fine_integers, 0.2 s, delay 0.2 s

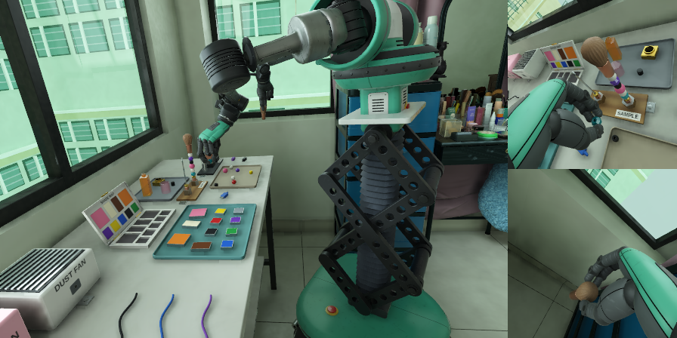R 577 -222 207, 0 -2 -100, 50 -86 2, 26, tips 14 25 124, 24 66 125, 6 66 125, -10 43 56, -22 42 51. L 471 279 109, 10 0 -99, -35 -94 -4, 9, tips 15 -35 124, 24 -58 125, 6 -59 125, -10 -41 58, -21 -41 53. Base. Camera -242 971 414, 57 -75 -34, -81 -58 -8
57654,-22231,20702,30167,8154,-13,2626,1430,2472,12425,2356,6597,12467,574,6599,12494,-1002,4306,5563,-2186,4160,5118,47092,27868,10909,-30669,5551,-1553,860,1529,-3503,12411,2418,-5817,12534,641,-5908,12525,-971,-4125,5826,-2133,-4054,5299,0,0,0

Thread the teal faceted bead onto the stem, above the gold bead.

57647,-22268,20703,30166,8151,-12,1170,1470,3568,12203,2298,6189,12366,638,6081,12323,-1016,4337,5544,-2147,4158,5115,49386,35647,16366,-30655,5536,-1498,0,1621,-4134,12222,2326,-5524,12436,631,-5600,12407,-1025,-4195,5897,-2076,-3995,5313,-8,-5,0
